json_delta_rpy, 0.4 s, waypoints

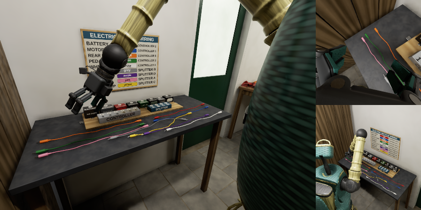R 710 143 185, 37 42 -83, 35 -89 -29, 112. Base. Camera 194 378 408, 54 -75 -37, -80 -59 3

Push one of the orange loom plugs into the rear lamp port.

{"arm": {"position": {"x": -35.6, "y": -156.1, "z": -9.8}, "rotation": {"roll": 2.3, "pitch": 8.5, "yaw": 19.9}}}
